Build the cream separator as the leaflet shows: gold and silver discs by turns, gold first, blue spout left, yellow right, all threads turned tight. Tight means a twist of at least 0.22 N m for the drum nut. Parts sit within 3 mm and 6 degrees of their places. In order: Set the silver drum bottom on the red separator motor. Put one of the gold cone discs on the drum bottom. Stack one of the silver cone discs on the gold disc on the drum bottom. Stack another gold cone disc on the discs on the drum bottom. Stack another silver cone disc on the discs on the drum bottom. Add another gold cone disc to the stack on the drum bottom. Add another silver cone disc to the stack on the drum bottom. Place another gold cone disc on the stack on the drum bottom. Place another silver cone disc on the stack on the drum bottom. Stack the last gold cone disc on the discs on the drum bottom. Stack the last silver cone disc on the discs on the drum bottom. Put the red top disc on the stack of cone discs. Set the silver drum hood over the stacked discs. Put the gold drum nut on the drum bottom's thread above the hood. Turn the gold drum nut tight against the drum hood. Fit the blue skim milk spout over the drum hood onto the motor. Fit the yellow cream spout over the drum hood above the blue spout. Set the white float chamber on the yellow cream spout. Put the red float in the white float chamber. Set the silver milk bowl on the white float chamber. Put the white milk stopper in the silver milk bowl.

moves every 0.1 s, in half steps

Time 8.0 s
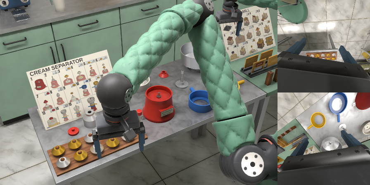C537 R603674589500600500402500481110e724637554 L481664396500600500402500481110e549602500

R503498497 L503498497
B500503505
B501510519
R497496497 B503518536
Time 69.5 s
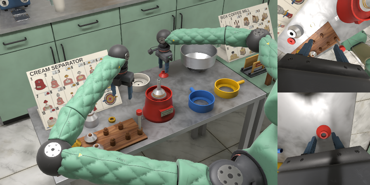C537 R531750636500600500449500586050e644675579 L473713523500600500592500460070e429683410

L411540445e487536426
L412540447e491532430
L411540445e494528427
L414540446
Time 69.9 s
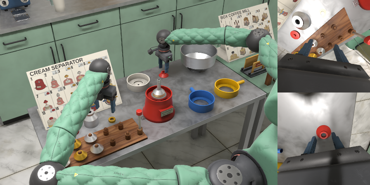C537 R531750636500600500449500586050e644675579 L453723512501600500592500460070e427689392

L414540448
L414542448501500501500
L415544447
L414546446
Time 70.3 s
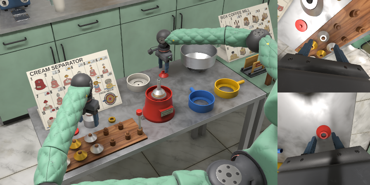C537 R531750636500600500449500586050e644675579 L434732501500600501592500460070e427695377

L418548450e505514455
L429546456
L444540464
L466534477
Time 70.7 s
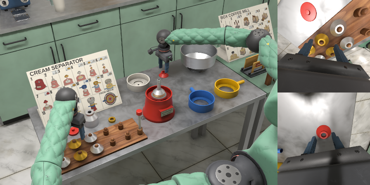C537 R531750636500600500449500586050e644675579 L420743493500600501592500460070e429698367

L482522486
L495512494
hold
hold
L503494500
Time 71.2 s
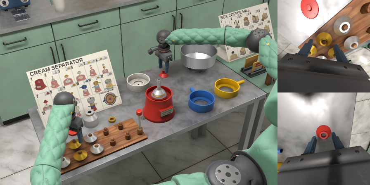C537 R531750636500600500449500586050e644675579 L418745491500600501592500460070e429699365

hold
hold
L503504500
L504514502
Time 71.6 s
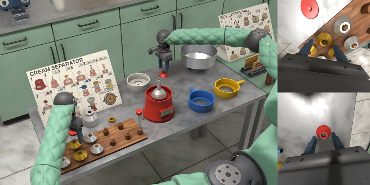C537 R531750636500600500449500586050e644675579 L419746492500600501592500460070e429699365

L504528502499500501500
L503536500
L503530500
L503518497
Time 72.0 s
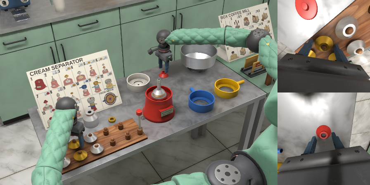C537 R531750636500600500449500586050e644675579 L419753492500600500592500460070e429700365

hold
hold
L503496500
L501496501500500500460
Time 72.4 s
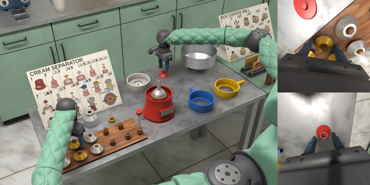C537 R531750636500600500449500586050e644675579 L419754492500600500592500460070e429700365

L503496500500500500460
L501496499500500500460
L501496499500500500460
L501496499500500500490
L503496500500500500490
L503496500500500500490
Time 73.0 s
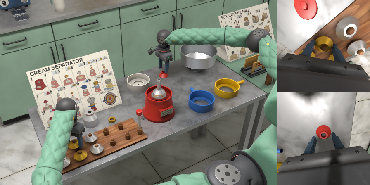C537 R531750636500600500449500586050e644675579 L419754492500600500592500460058e429700365

hold
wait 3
L503486497
L504472499
L508450503
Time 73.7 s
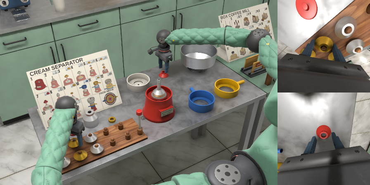C537 R531750636500600500449500586050e644675579 L419751492500600500592500460058e429700365

L515432508
L536422519e494482535
L556422530e493474546
L571426541e491480559
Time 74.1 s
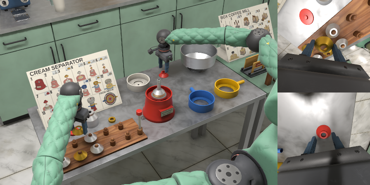C537 R531750636500600500449500586050e644675579 L427735497500600500592500460058e428696370

L580436544e492484563
L584446546
L585450547
L588452550
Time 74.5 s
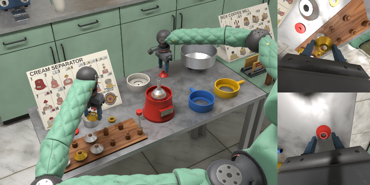C537 R531750636500600500449500586050e644675579 L445724507500600500592500460058e427692382

L592456552
L593460551e502476587
L593462551
L593462553
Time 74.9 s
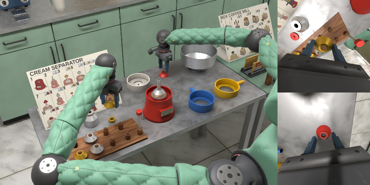C537 R531750636500600500449500586050e644675579 L464717518500600500592500460058e427687398

L592466552
L593464553e514478594
L591466550e517478592
L593466551e522476593
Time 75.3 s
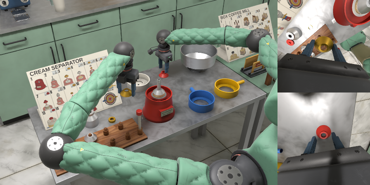C537 R531750636500600500449500586050e644675579 L483710529500600500592500460058e430682416

L595468552e524478593
L593472551e530480597
L596474554e533482597
L596480554e537482596
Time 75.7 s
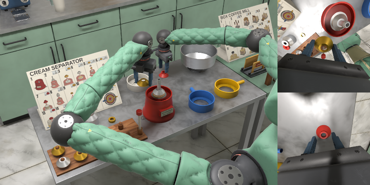C537 R531750636500600500449500586050e644675579 L502705541500600500592500460058e436676434

L592486552
L582498544
L565512533
L541520522
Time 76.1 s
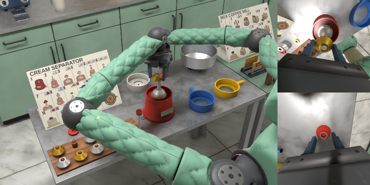C537 R531750636500600500449500586050e644675579 L518706550500600500592500460058e443673450

L521520508
L506510500
hold
hold
hold
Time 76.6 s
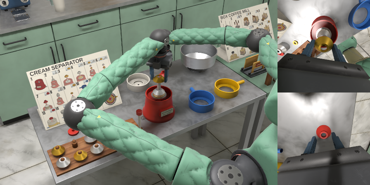C537 R531750636500600500449500586050e644675579 L519708550500600500592500460058e444674452

L503506500
L503516500
L503522500
L501524499
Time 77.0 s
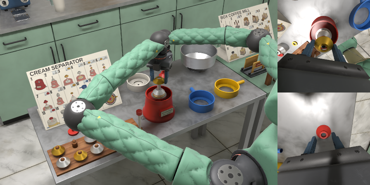C537 R532750636500600500449500586050e644675579 L519712551500600500592500460058e443676452

L501528499
L501534499
L504544499
L504550499e498528507
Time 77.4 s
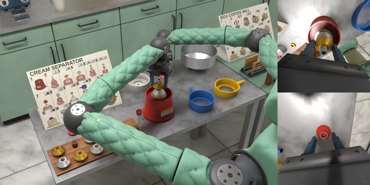C537 R531750636500600500449500586050e644675579 L519720551500600500592500460058e442680452

L501538499
L501522499
hold
L501500499
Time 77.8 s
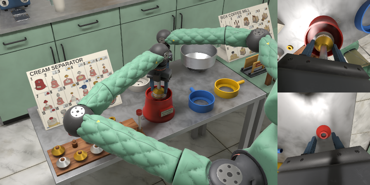C537 R531750636500600500449500586050e644674579 L519726551500600500592500460058e442682452

hold
hold
L503498497500500500512
hold
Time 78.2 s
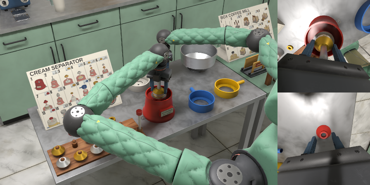C537 R531750636500600500449500586050e644675579 L519726551500600500592500460058e442682452

hold
L503496500
hold
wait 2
L501486499
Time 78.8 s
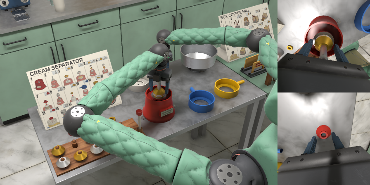C537 R531750636500600500449500586050e644675579 L519726551500600500592500460070e442682452

L501472499
L500450497
L495432494
L481420488
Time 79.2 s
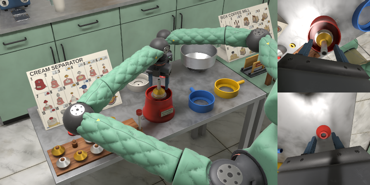C537 R531750636500600500449500586050e644674579 L518717550500600500592500460070e442679451

L463418477
L441436461e481484452
L425464452e474498438
L415490447e469516429
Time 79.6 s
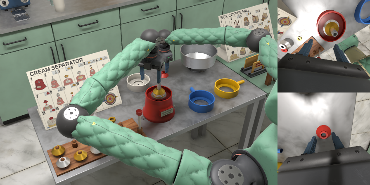C537 R531750636500600500449500586050e644675579 L506705543500600500592500460070e438674440

L413510444e467530424
L414524446e470534425
L414532446e473532422
L419536449
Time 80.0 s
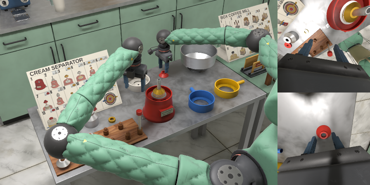C537 R531750636500600500449500586050e644675579 L488709532500600500592500460070e431680422

L418542447
L418546447
L419546449
L419548449
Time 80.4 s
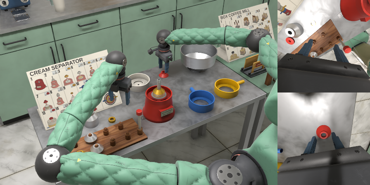C537 R531750636500600500449500586050e644675579 L470719521500600500592500460070e428687404

L419548449e493530432
L422548452e496524439
L421550450e498526438
L425550452e499530442
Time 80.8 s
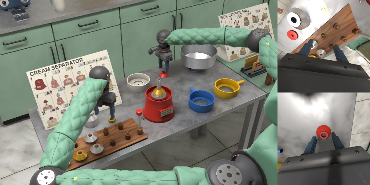C537 R531750636500600500449500586050e644675579 L452731510500600500592500460070e427693388

L426550453e501524451
L436552458
L447546467501500501500
L469534480
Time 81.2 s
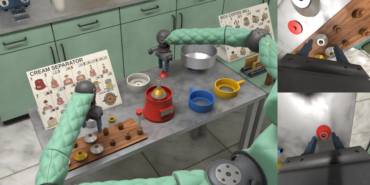C537 R531750636500600500449500586050e644675579 L438742502500600500592500460070e427697376

L488522489
L497510497
hold
hold
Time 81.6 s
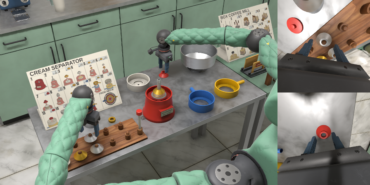C537 R531750636500600500449500586050e644675579 L436745501500600500592500460070e427698374

L503496497
hold
hold
L503504500
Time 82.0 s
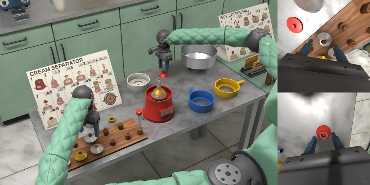C537 R531750636500600500449500586050e644675579 L436745501500600501592500460070e427698374

L503514500
L503528500
L503536500
L503530500
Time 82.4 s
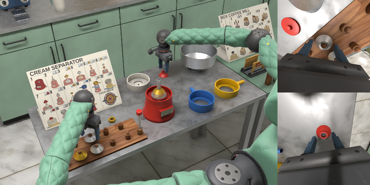C537 R531750636500600500449500586050e644675579 L436752501500600500592500460070e427700374

L501520499
hold
L503498500
L503496500500500500460
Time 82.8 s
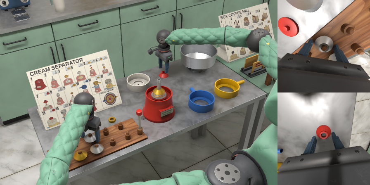C537 R531750636500600500449500586050e644675579 L436754501500600500592500460070e427700374

L503496500500500500460
L501496499500498500460
L504496499500500500490
L504496499500500500490
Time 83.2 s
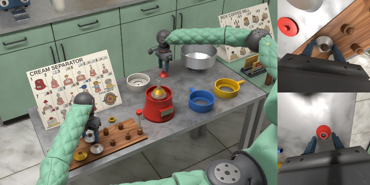C537 R531750636500600500449500586050e644675579 L436754501500600500592500460058e427700374

L503496500500500500490
L501496499
hold
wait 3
L503484500
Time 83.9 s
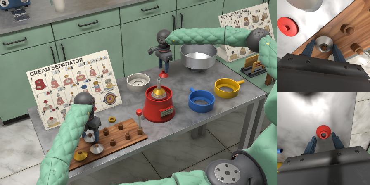C537 R531750636500600500449500586050e644675579 L436754501500600500592500461058e427700374

L503470500
L508446503e499484520
L518430508
L540414521
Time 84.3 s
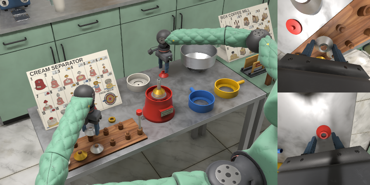C537 R531750636500600500449500586050e644675579 L438743502500600501592500461058e427697375

L559414533
L573422542
L578432546
L584440549e500472581
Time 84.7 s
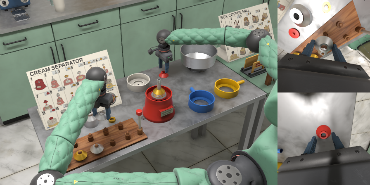C537 R531750636500600500449500586050e644675579 L453727511500600500592500461058e427693387

L589442552
L591448550
L592452552
L592454552
